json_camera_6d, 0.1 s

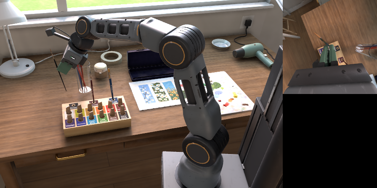R -279 -91 1020, -59 66 47, -3 -60 80, 3. Base. Camera 794, 3 -79 -61
{"arm": {"position": [-0.279, -0.091, 1.020], "rotation": [-0.806, -0.456, -0.377, -0.034, -0.600, 0.799], "gripper": 0.003}, "base": [0.000, 0.000, 0.000]}

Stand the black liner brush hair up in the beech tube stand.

{"arm": {"position": [-0.273, -0.088, 1.028], "rotation": [-0.753, -0.626, -0.201, 0.272, -0.575, 0.771], "gripper": 0.000}, "base": [0.000, 0.000, 0.000]}
